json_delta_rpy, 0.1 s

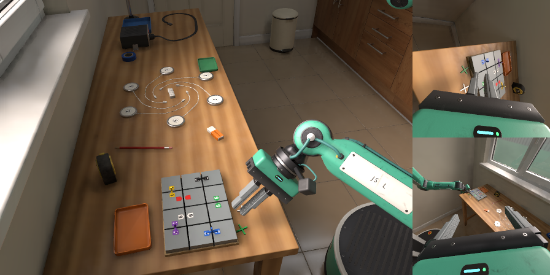R 575 -70 473, 2 90 -43, 95 12 30, 110. L 457 553 65, 41 62 -67, 73 22 65, 14. Camera 258 910 612, 47 -59 -65, -81 -59 -5

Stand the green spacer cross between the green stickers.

{"left": {"position": {"x": -8.1, "y": -7.8, "z": -2.8}, "rotation": {"roll": 5.5, "pitch": 7.3, "yaw": -6.0}}}
